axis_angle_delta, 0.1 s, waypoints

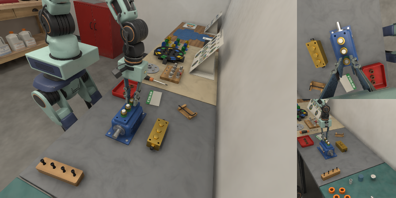R 445 -83 126, 0 0 -100, -100 0 0, 24. Base. Camera 651 -516 541, -22 73 -64, 92 37 10

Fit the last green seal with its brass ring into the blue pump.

position: 0.0 0.0 -0.7; rotation: -0.33 -0.02 -0.94 0.4; gripper: 1.9
base: 0.0 0.0 0.0
